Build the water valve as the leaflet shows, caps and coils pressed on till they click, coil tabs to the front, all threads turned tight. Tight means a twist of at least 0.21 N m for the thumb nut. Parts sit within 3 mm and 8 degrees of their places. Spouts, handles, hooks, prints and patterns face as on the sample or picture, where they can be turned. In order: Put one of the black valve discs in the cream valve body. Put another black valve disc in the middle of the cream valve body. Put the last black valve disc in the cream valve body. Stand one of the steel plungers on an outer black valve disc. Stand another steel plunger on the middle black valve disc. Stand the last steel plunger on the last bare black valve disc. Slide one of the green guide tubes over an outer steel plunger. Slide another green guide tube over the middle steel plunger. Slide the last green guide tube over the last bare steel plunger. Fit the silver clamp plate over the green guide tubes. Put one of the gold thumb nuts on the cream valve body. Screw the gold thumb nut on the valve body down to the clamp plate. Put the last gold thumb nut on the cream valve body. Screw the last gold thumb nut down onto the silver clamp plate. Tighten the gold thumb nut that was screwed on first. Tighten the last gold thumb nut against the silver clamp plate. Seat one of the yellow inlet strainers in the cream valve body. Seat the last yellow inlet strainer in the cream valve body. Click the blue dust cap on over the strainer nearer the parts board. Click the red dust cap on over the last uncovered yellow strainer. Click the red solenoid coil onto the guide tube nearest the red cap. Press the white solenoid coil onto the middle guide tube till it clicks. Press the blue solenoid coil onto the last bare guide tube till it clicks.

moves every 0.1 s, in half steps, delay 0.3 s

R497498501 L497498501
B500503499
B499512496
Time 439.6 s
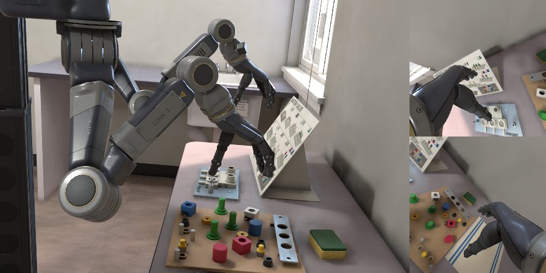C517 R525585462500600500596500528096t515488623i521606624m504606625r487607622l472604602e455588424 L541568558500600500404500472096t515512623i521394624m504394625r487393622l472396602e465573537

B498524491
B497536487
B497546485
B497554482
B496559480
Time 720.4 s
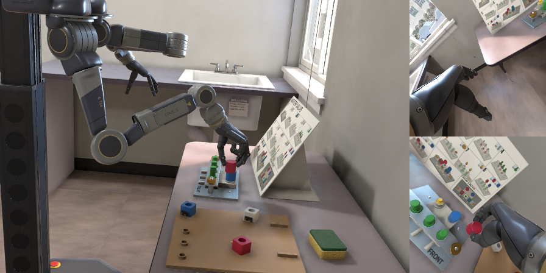C517 R529615560500600500598500521026t515526624i524567625m506568625r490543556l478542551e443596515 L436593698500600500401500489096t515512623i521394624m504394625r487393622l472396602e472537662

R507512590503494499500e540480536
R504516563503494499500
R501516537
R499510515500498500500
hold
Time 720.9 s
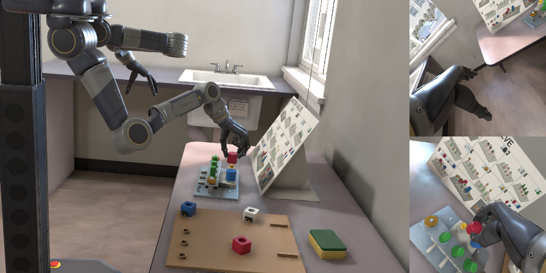C517 R532618587500600500597500525026t515526624i524567625m506568625r490543556l478542551e456590523 L436593699500600500401500489096t515512623i521394624m504394625r487393622l472396602e472537662

Rt504520494
hold
hold
hold
Rt501520494
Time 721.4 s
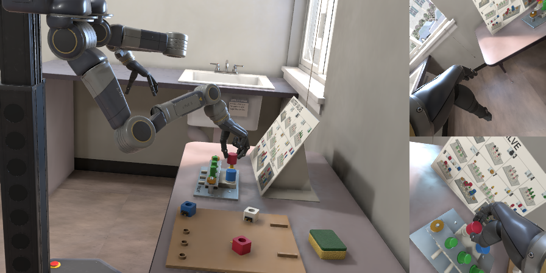C517 R532620591500600500596500527026t516526624i524567625m506567625r490543556l478542551e458589525 L436593699500600500401500489096t515512623i521394624m504394625r487393622l472396602e472537662

hold
R498498499
hold
hold
hold
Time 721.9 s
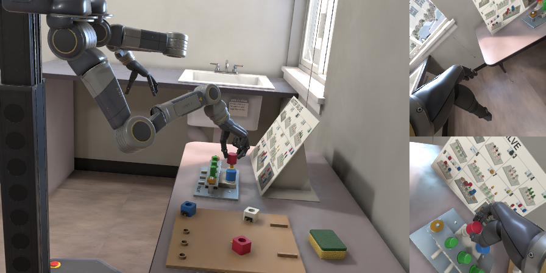C517 R532620590500600500596500527026t516526624i524567625m506567625r490543556l478542551e458589525 L436593699500600500401500489096t515512623i521394624m504394625r487393622l472396602e472537662

hold
hold
hold
hold
R499500497
hold
R497498497
R497498497
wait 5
R499500497501500498500
R500502496501500496500t501519494i498489497
R498506495501500496500
R497508497
R498510499
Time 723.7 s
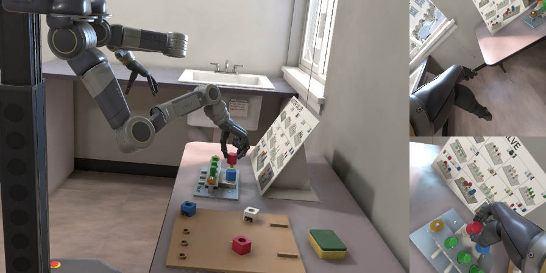C517 R532620590500600500596500527026t516526624i524567625m506567625r490543556l478542551e457590525 L436593699500600500401500489096t515512623i521394624m504394625r487393622l472396602e472537662

R498510499
R498510499
R499510497
R499508497
R499508497
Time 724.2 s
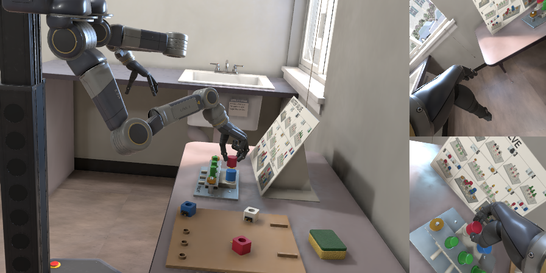C517 R532622590502600500596498527026t515526624i524567625m506567625r490543556l478542551e455591525 L436593699500600500401500489096t515512623i521394624m504394625r487393622l472396602e472537662

R498510499
R498512499
R498510499
R499508497
R499506497
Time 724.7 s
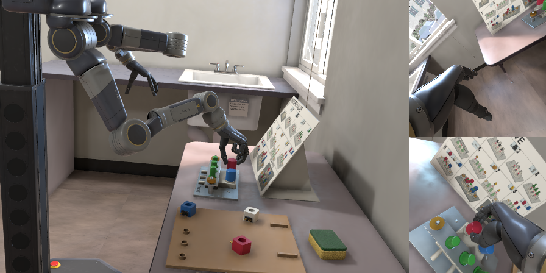C517 R532625590502600501596498527026t515526624i524567625m506567625r490543556l478542551e454591525 L436593699500600500401500489096t515512623i521394624m504394625r487393622l472396602e472537662

hold
hold
hold
hold
hold
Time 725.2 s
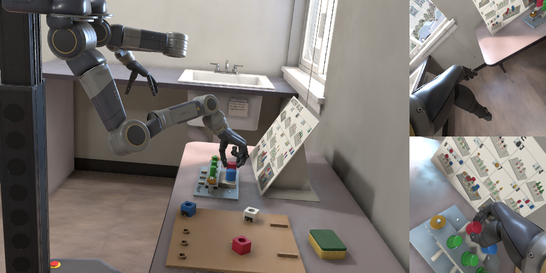C517 R532628590502600500596498527026t515526624i524567625m506567625r490543556l478542551e454592525 L436593699500600500401500489096t515512623i521394624m504394625r487393622l472396602e472537662

R498504499t503531489i498484494m499485493r500500501l500500501
R498508499t505543480i497477491m499479489
R497514497t505544479i497477491m499479490
R497520497r500500499l501500500
R497528497t506544479
R498534495
R498534495
